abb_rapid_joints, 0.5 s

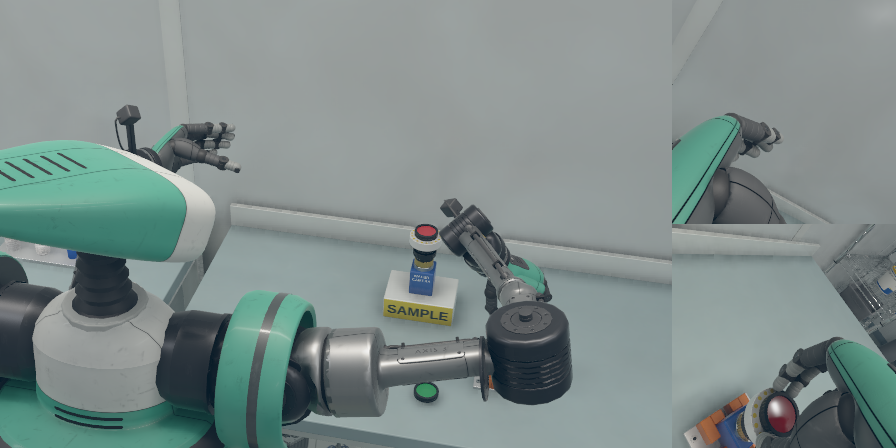R joints -6 102 6 112 60 -79 92, 455 -493 145, 0 -1 -100, 48 -88 1, 42, tips 18 18 124, 24 74 125, 6 76 126, -10 43 56, -22 42 51. L joints 35 -2 -19 135 14 -81 87, 483 -14 374, 38 -90 -20, -92 -38 -1, 96, tips 15 12 123, 21 -106 124, 4 -106 125, -13 -107 122, -28 -104 102. Torso joints 266. Base. Camera -754 -450 1126, 81 17 -57, 21 -98 1
T_ROB_R: MoveAbsJ [-6.4,102.3,6.1,111.9,60.4,-78.7,91.9], vmax, fine, tool0;
T_ROB_R: g_MoveTo 41.7;
T_ROB_R: Set_thumb [17.7,18.0,124.3];
T_ROB_R: Set_index [23.6,73.5,125.4];
T_ROB_R: Set_middle [6.0,75.7,126.1];
T_ROB_R: Set_ring [-9.8,42.6,56.0];
T_ROB_R: Set_little [-21.9,41.6,51.2];
T_ROB_L: MoveAbsJ [35.4,-1.5,-19.1,134.6,13.6,-81.0,86.7], vmax, fine, tool0;
T_ROB_L: g_MoveTo 96.0;
T_ROB_L: Set_thumb [15.0,12.0,123.1];
T_ROB_L: Set_index [21.1,-105.6,124.2];
T_ROB_L: Set_middle [4.0,-106.2,125.3];
T_ROB_L: Set_ring [-12.6,-106.9,121.5];
T_ROB_L: Set_little [-28.1,-104.4,102.2];
Set_torso [266.2];
Set_base [0.0,0.0,0.0];

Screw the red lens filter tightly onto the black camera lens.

T_ROB_R: MoveAbsJ [3.6,98.6,-0.6,114.9,55.5,-81.5,92.1], vmax, fine, tool0;
T_ROB_R: g_MoveTo 56.4;
T_ROB_R: Set_thumb [15.2,10.9,124.3];
T_ROB_R: Set_index [23.6,82.6,125.3];
T_ROB_R: Set_middle [6.0,82.9,125.1];
T_ROB_R: Set_ring [-9.8,40.5,63.7];
T_ROB_R: Set_little [-21.6,39.0,56.8];
T_ROB_L: MoveAbsJ [35.3,-1.5,-19.2,134.7,13.6,-80.9,86.7], vmax, fine, tool0;
